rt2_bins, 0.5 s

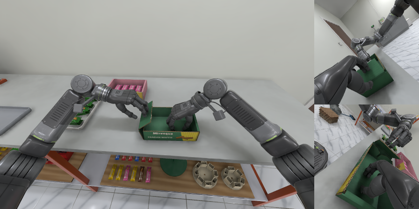R 531 -60 798, 1 1 -100, -8 100 1, 32, tips 16 23 125, 24 70 125, 6 70 125, -10 40 66, -21 39 59. L 528 107 873, -1 -50 -87, 2 86 -50, 32, tips 15 -24 124, 24 -70 126, 6 -72 125, -10 -40 66, -22 -39 60. Base. Head 4 28. Camera 201 7 1221, 75 6 -66, 7 -100 -2

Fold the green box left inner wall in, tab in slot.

0 128 128 128 128 128 128 172 127 128 129 128 128 128 128 128 128 128 128 128 128 128 128 128 119 128 128 128 128 170 128 128 128 128 129 128 128 129 129 128 128 128 128 128 128 128 128 128 128 128
